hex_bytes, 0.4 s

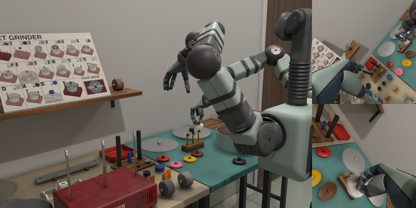R 189 416 1385, 0 100 1, -72 0 69, 7, tips 13 30 104, 20 49 105, 5 49 105, -8 35 47. L 81 203 1113, 0 100 0, 64 0 -77, 81, tips 13 10 103, 18 -89 104, 3 -89 105, -11 -90 102. Base. Camera 573, -1 23 97, 100 2 0

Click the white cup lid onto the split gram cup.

3C65B28078108107FFFFF8008008008008008008008008008008008008048027FF800800800000800800800800800800800800800800800800800800800
